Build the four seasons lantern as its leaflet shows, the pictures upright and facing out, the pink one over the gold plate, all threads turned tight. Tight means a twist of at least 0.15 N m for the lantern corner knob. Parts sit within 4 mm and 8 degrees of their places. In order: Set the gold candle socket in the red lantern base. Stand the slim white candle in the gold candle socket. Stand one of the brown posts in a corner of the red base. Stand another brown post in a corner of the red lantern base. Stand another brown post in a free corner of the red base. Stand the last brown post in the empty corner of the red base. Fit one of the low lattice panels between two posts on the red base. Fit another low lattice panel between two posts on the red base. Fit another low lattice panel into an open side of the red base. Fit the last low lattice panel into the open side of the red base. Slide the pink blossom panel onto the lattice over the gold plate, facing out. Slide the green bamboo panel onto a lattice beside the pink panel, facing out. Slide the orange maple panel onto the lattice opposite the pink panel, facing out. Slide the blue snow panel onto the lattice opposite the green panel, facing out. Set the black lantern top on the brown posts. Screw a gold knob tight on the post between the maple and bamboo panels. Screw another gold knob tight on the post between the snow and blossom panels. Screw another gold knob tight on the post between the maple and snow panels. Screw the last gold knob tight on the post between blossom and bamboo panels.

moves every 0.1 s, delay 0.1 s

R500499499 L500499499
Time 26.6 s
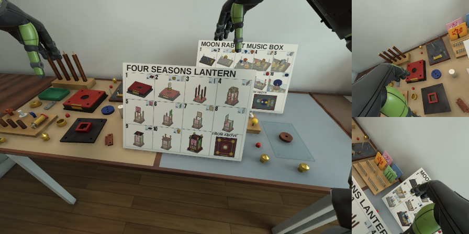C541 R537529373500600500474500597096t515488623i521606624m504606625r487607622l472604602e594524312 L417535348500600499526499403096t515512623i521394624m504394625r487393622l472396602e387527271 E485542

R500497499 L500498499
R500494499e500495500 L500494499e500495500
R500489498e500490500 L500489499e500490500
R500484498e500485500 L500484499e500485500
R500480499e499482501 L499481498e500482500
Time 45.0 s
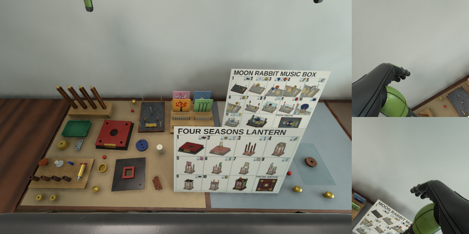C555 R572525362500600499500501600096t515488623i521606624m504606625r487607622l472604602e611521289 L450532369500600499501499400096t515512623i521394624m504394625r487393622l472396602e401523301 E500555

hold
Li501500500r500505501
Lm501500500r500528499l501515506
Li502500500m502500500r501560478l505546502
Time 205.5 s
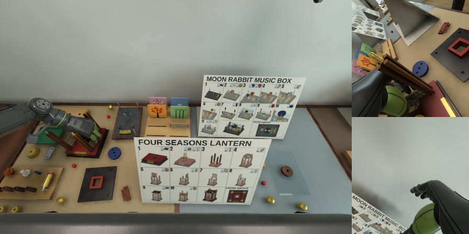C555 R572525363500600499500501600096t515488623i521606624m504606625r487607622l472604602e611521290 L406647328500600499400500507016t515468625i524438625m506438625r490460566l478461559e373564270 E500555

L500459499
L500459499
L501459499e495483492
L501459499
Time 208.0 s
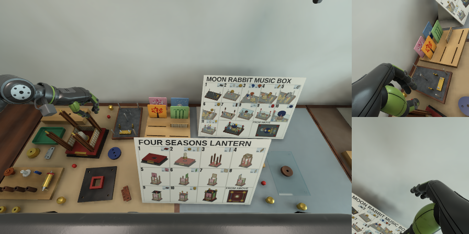C555 R572525363500600499500501600096t515488623i521606624m504606625r487607622l472604602e611521290 L420614343501600499438499421016t515468625i524438625m506438625r490460566l479461559e369553262 E500555

L517502514
L510501508
hold
hold
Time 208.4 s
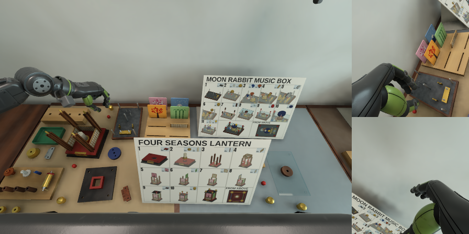C555 R572525362500600499500501600096t515488623i521606624m504606625r487607622l472604602e611521289 L426615348501600499438499421016t515468625i524438625m506438625r490460566l479461559e371554268 E500555

hold
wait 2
L500499499
hold
hold
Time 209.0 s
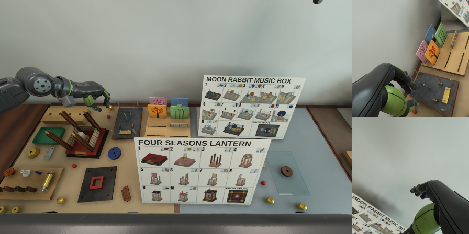C555 R572525363500600499500501600096t515488623i521606624m504606625r487607622l472604602e611521290 L425615348501600499438500421016t515468625i524438625m506438625r490460566l479461559e371554268 E500555

L500499499 B499497500
B495488500
B490475499
L505497497501500501500 B484463499
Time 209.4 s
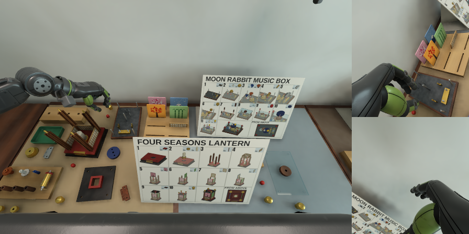C555 R572525362501600499500501600096t515488623i521606624m504606625r487607622l472604602e614521288 L426616348502600499438500421016t515468625i524438625m506438625r490460566l479461559e373554266 E500555

B480453499
B477446499
B476443499
B477444499
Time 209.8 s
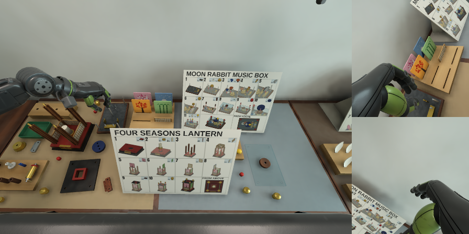C555 R572525362499600499500501600096t515488623i521606624m504606625r487607622l472604602e611521289 L426615348500600500438500421016t515468625i524438625m506438625r490460566l479461559e370554268 E500555

B478447499
B481455499
B485464500
B490476500
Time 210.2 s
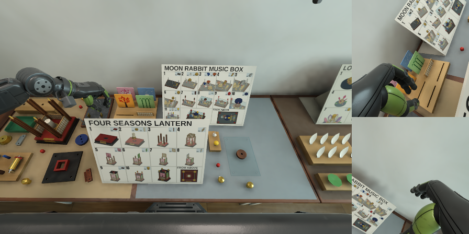C555 R571525363499600499500501600096t515488623i521606624m504606625r487607622l472604602e608521291 L425615349500600500438500421016t515468625i524438625m506438625r490460566l479461559e367555269 E500555

B495489500
hold
hold
hold
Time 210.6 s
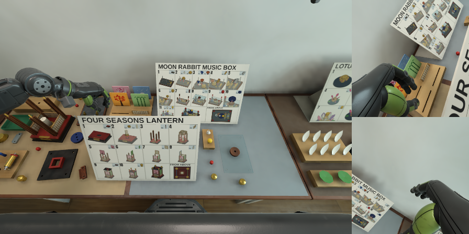C555 R571525363500600499500501600096t515488623i521606624m504606625r487607622l472604602e609521291 L424616349500600500438500421016t515468625i524438625m506438625r490460566l479461559e370555268 E500555

hold
hold
hold
hold
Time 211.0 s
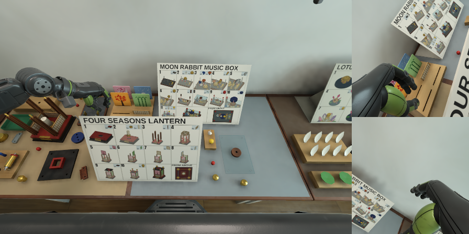C555 R572525362500600499500501600096t515488623i521606624m504606625r487607622l472604602e611521289 L426615348500600500438500421016t515468625i524438625m506438625r490460566l479461559e371554267 E500555

hold
hold
hold
Le500497501
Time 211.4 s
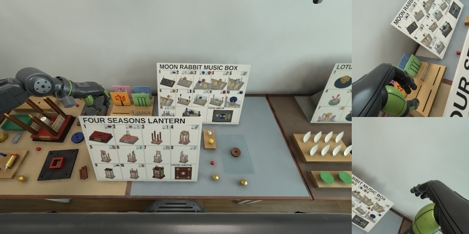C555 R572525363500600499500501600096t515488623i521606624m504606625r487607622l472604602e611521289 L425616348500600500438500421016t515468625i524438625m506438625r490460566l479461559e371554267 E500555

Le500490503
Le501488505
L500498499e500488503
Le501488505
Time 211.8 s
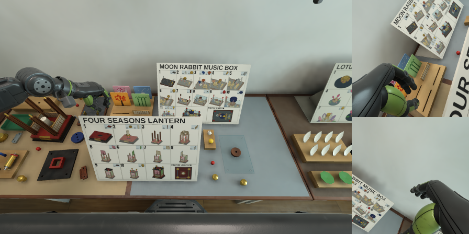C555 R572525363500600499500501600096t515488623i521606624m504606625r487607622l472604602e611521290 L425615348501600500438500421016t515468625i524438625m506438625r490460566l479461559e371550268 E500555

Le501488505
Le503487505
Le502486504
R501499498 L500499499e502486504
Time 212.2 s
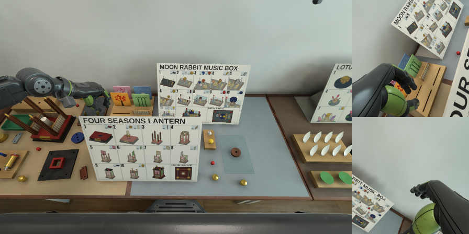C555 R572525363500600499500501600096t515488623i521606624m504606625r487607622l472604602e611521290 L426616348501600500438500421016t515468625i524438625m506438625r490460566l479461559e371544270 E500555

L500498499e503484505
Le504483506
L500499499500500501500e504485506
Le504489506
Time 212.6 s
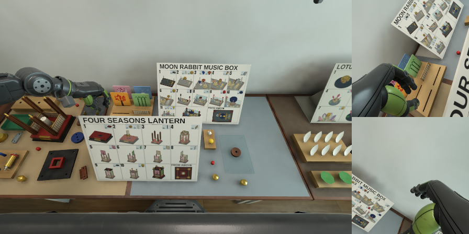C555 R572525362500600499500501600096t515488623i521606624m504606625r487607622l472604602e611521290 L425615348501600500438500421016t515468625i524438625m506438625r490460566l479461559e372538272 E500555

hold
L500499499
hold
hold
L510504506499495501500t500501500i499499500m500499500e507501515
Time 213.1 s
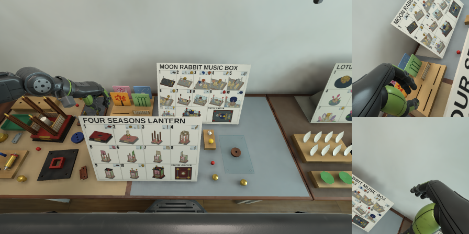C555 R572525362500600499500501600096t515488623i521606624m504606625r487607622l472604602e611521289 L425615348500600500438500421016t515468625i524438625m506438625r490460566l479461559e373537272 E500555

L520510514498491502500e513504527
L526515519497488502500i500499500e517508533
L527518521497486502500e521512536
L528518521497486502500e524511536
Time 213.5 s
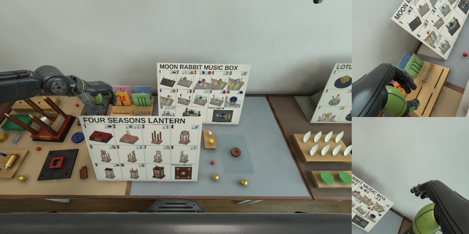C555 R572525363500600499500501600096t515488623i521606624m504606625r487607622l472604602e611521290 L433621355498600495450495414017t515469625i524437625m506437625r490460566l479461559e380540285 E500555

L527519521496486501500e528508536
L526519520496486501500e530510535
L526520520496486502500e533511533
L526521520496486501500
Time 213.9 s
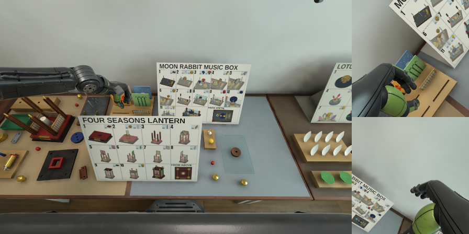C555 R572525362500600499500501600096t515488623i521606624m504606625r487607622l472604602e611521289 L444630364497599489469488406018t515469625i524437625m506437625r490460566l479461559e392544300 E500555

L523524518496486501500
L520523516497487501500
L517525513497488501500
L511523509498489500500
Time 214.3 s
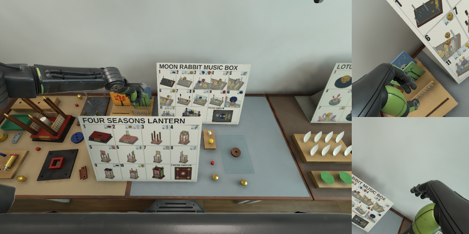C555 R572525362500600499500501600096t515488623i521606624m504606625r487607622l472604602e611521289 L454640371498598482488482402018t515469625i524437625m506437625r490460566l479461559e406551309 E500555

L507520505498491500500
L502512502499495500500
hold
L499499499
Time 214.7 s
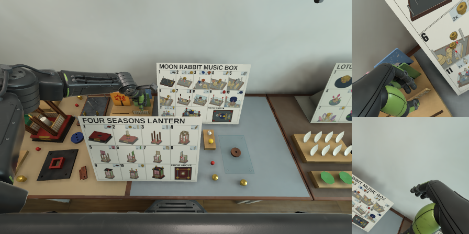C555 R572525362500600499500501600096t515488623i521606624m504606625r487607622l472604602e611521289 L456647374500598479499479402018t515469625i524437625m506437625r490460566l479461559e411556311 E500555

hold
hold
hold
L499509499e506504502
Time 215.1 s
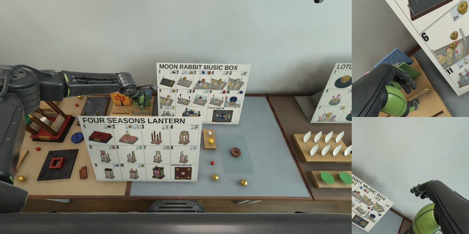C555 R572525362500600499500501600096t515488623i521606624m504606625r487607622l472604602e611521289 L456647374500598479499479402018t515469625i524437625m506437625r490460566l479461559e411556311 E500555

L498518499500500501500
L499522499
L500520499
L499512499
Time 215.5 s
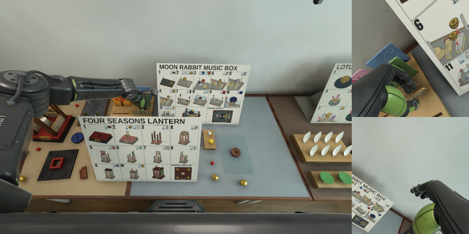C555 R572525362500600499500501600096t515488623i521606624m504606625r487607622l472604602e611521289 L456655374499598479499479402018t515469625i524437625m506437625r490460566l479461559e413559312 E500555

L499503499
hold
Lt500494499i500504500m500505500
Lt500494500
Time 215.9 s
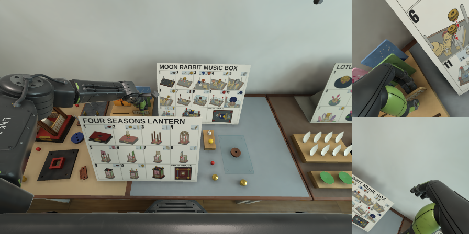C555 R572525362500600499500501600096t515488623i521606624m504606625r487607622l472604602e611521289 L456657374499598479499479402015t515468625i524438625m506438625r490460566l479461559e414562312 E500555

Lt500495500i500504500m500505500
Lt500496500i500505500m500505500
Lt500495500m500505500
Lt500495500i500505500m500505500
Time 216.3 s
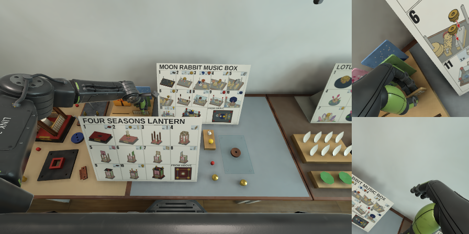C555 R572525362500600499500501600096t515488623i521606624m504606625r487607622l472604602e611521289 L456657374499598479499479402004t515463625i524443625m506444625r490460566l479461559e414562312 E500555

Lt500500499i500505500m500500499
Lt500501499i500505500m500500499
Lt501491497i499502499m500504498
Lt501484496i498503498m500507498r500500497l500500498
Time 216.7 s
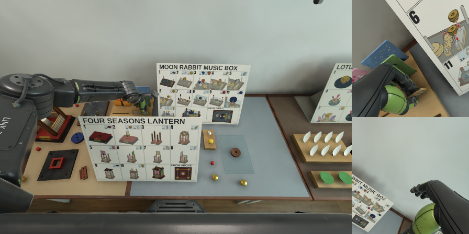C555 R572525362500600499500501600096t515488623i521606624m504606625r487607622l472604602e611521289 L456657374499598479499479402002t515463624i525447626m506446625r490460566l479461559e414562312 E500555

L500498498t502481494i498505497m499508497
L499494498r500500497l501500497
L499489499t501485495i498507497m499509496r500500497
L500486499l501500498
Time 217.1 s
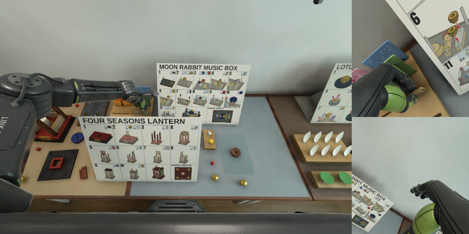C555 R572525362500600499500501600096t515488623i521606624m504606625r487607622l472604602e611521289 L456655374499598479499479402000t515460624i524445625m506445626r490460562l479460556e413560312 E500555

L500487498r500500497l500500498
L499491498
Lm499509495r500499497l500500498
hold
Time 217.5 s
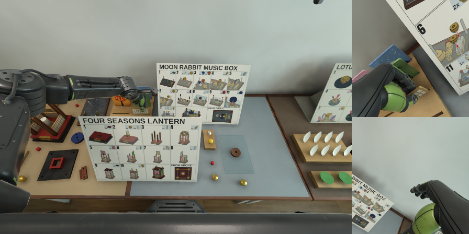C555 R572525362500600499500501600096t515488623i521606624m504606625r487607622l472604602e611521289 L456652374499598479499479402000t515460625i523445625m506446626r490460559l479460554e412558312 E500555

Lr500499498l500499498
L499497499
L492487496
L483476494501500500500r500499499l500499499e483481494
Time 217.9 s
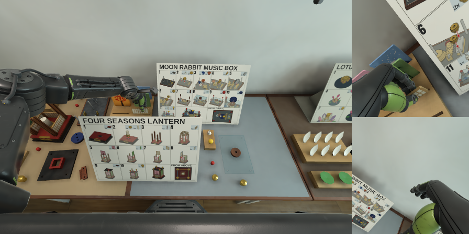C555 R572525362500600499500501600096t515488623i521606624m504606625r487607622l472604602e611521289 L456651374499598479499479402000t515460625i523445625m506446626r490459557l479459552e412558311 E500555

L471470491502501500500
L464470487
L457472485501501500500r499499499
L456473486502501500500
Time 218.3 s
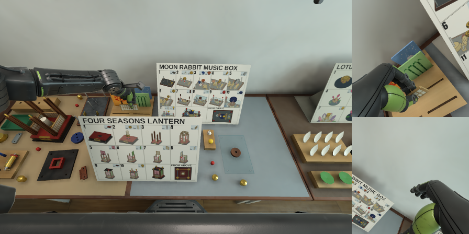C555 R572525362500600499500501600096t515488623i521606624m504606625r487607622l472604602e611521289 L441638369499598482498482402000t515460625i523445625m506446626r490458556l478459551e396548303 E500555

L456475486e468485472
L455476485501500500500e470486469
L455477485502501500500e472491468
L455478484e474493466
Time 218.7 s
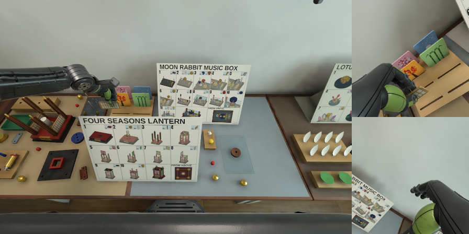C555 R572525362500600499500501600096t515488623i521606624m504606625r487607622l472604602e611521289 L422627363499599484497484401000t515460625i523445625m506446626r490458556l478459551e383542289 E500555

L455476486502501500500
L454479485
L454478485501500500500
L455478485502500500500
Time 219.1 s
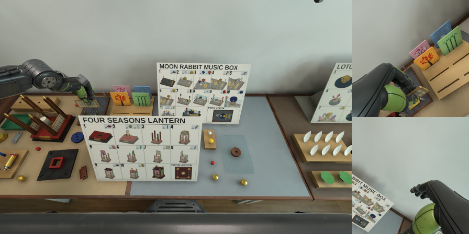C555 R572524362500600499500501600096t515488623i521606624m504606625r487607622l472604602e611521290 L403618357499599487496487401000t515460625i523445625m506446626r490458556l478459551e373541274 E500555

L455478485502501500500
L454479485502501501500
L454479485
L455480485501501500500
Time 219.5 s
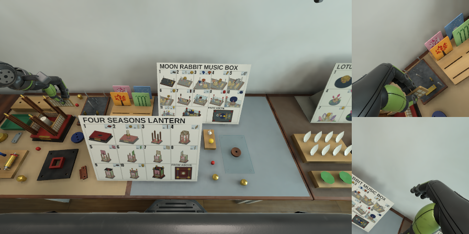C555 R572524362500600499500501600096t515488623i521606624m504606625r487607622l472604602e611521290 L383609351499599490495490401000t515460625i523445625m506446626r490458556l478459551e368543259 E500555

L454481485502501500500
L454483484502501500500t501486495i499506498m499510495r500499500
L453485484502501500500
L455488485
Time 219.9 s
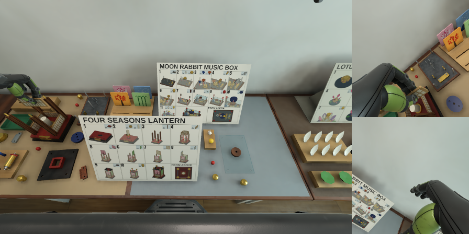C555 R572525363500600499500501600096t515488623i521606624m504606625r487607622l472604602e611521290 L363603345500600493493493400000t515460625i523445626m505446625r490457556l478459551e366546250 E500555

L460495487501500501500
L468502489501501501500
L477510492
L486514494501500500500
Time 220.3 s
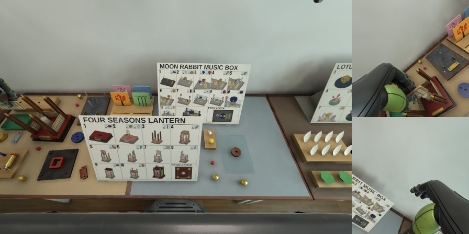C555 R572525363500600499500501600096t515488623i521606624m504606625r487607622l472604602e611521290 L348604341499600494492494400000t515460625i523445626m505447625r490457556l478459551e366547249 E500555

L494510497
L499503498501500501500
hold
hold
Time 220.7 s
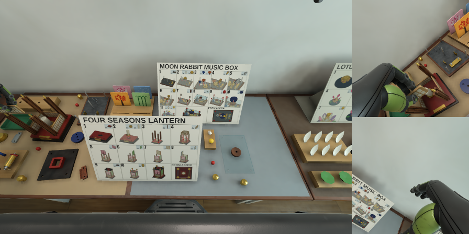C555 R572525363500600499500501600096t515488623i521606624m504606625r487607622l472604602e611521290 L347607340499600495492495400000t515460625i523445626m505447625r490457556l478459551e366547248 E500555

hold
hold
L502498500
L503498500
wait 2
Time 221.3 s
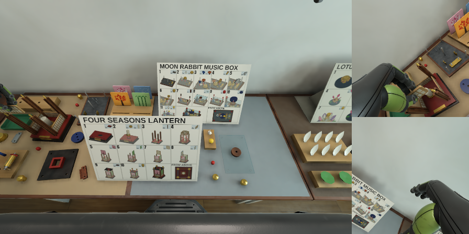C555 R572525363500600499500501600096t515488623i521606624m504606625r487607622l472604602e611521290 L347607341499600495492495400000t515460625i523445626m505447625r490457556l478459551e366547248 E500555

Lt500487495i499507497
hold
L501501498500502499500
L500504499500505497500
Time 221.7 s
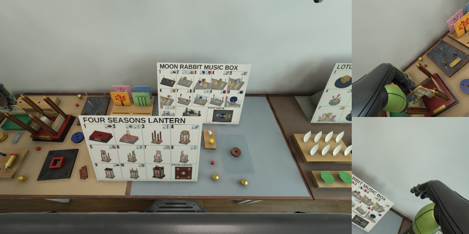C555 R572525363500600499500501600096t515488623i521606624m504606625r487607622l472604602e611521290 L347607341499600495492495400000t514460625i523445625m505447625r490457556l478459551e366547249 E500555

L500509499501506497500
L500514499
L501512499
L501505499
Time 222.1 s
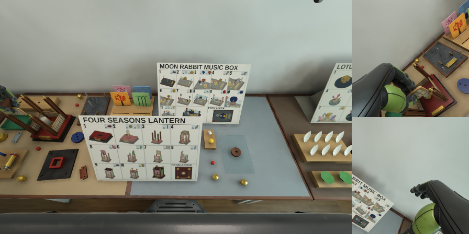C555 R572525363500600499500501600096t515488623i521606624m504606625r487607622l472604602e611521290 L347612340502600496486496401000t514460625i524445625m505447625r490457556l478459551e366547251 E500555

hold
hold
hold
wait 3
Lt500486495i499506498m500510494
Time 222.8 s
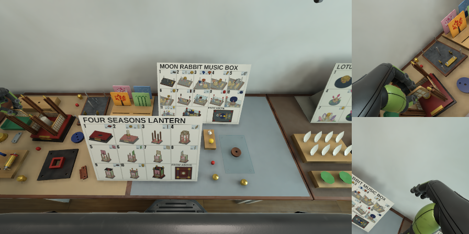C555 R572525363500600499500501600096t515488623i521606624m504606625r487607622l472604602e611521290 L347612340502600496486497401000t514460625i524445625m505447625r490457556l478459551e366547251 E500555

hold
L501498499
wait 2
L501499499
L501502499
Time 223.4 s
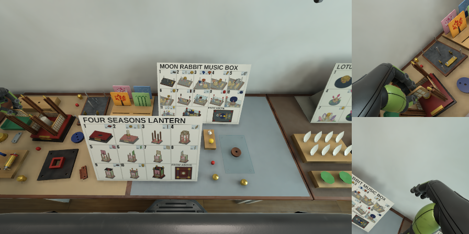C555 R572525363500600499500501600096t515488623i521606624m504606625r487607622l472604602e611521290 L347612340502600496486497401000t514460625i524445625m505447625r490457556l478459551e366547251 E500555

L501507499
L501507499
L501503499
hold
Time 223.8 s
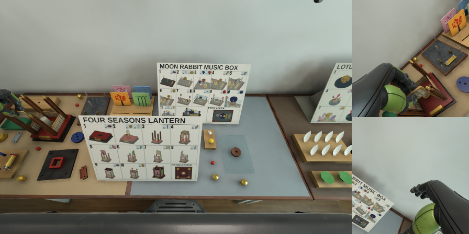C555 R572525363500600499500501600096t515488623i521606624m504606625r487607622l472604602e611521290 L347615341502600496486497401000t514460625i524445625m505447625r490457556l478459551e367547252 E500555

hold
L502512499504497500500
L502526499507495500500
L501533498508495500500
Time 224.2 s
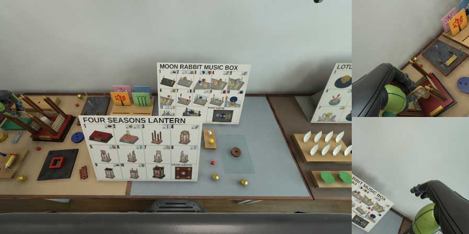C555 R572525363500600499500501600096t515488623i521606624m504606625r487607622l472604602e611521290 L347619341502600500489500401000t514460625i524445625m505447625r490457556l478459551e366548251 E500555

L502533499509495500500
L501534499506496501500
L501536498503498501500
L501536499
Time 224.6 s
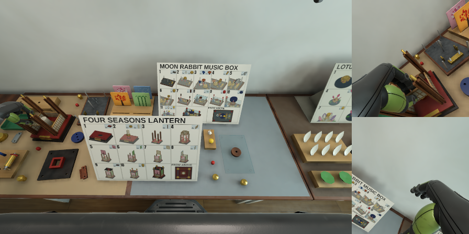C555 R572524363500600499500501600096t515488623i521606624m504606625r487607622l472604602e611521290 L347634341501600509495510401000t514460624i524446625m505447625r490457556l478459551e367551254 E500555

L501535500
L501530500
L501522500
L501512499
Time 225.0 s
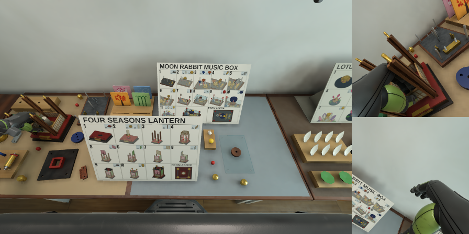C555 R572525363500600499500501600096t515488623i521606624m504606625r487607622l472604602e611521290 L347648341501599510495510401000t514460624i524446625m505446625r490457556l478459551e369559259 E500555

hold
hold
hold
hold
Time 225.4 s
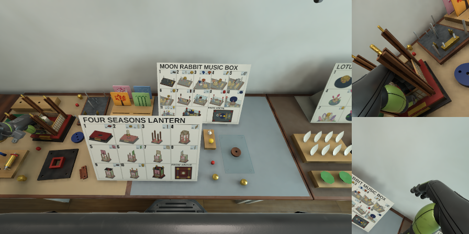C555 R572524363500600499500501600096t515488623i521606624m504606625r487607622l472604602e611521290 L346650341501599511495511401000t514460624i524446625m505447625r490457556l478459551e369560259 E500555

Lt501490497i499504499m500508496
Lt500497499i500501500m500503499
Lt500501500i500499500m500499500
Lt500503500i500497500m500497500
